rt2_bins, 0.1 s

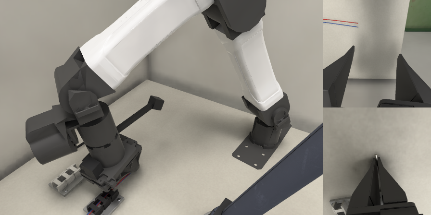R 230 -34 13, -2 -18 -98, -99 -11 4, 5. L 225 324 116, -7 -2 -100, 9 100 -2, 75. Camera -63 217 432, 53 -62 -58, -76 -65 -1

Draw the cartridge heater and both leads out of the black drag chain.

0 127 126 128 127 128 128 255 128 128 128 128 128 128 0
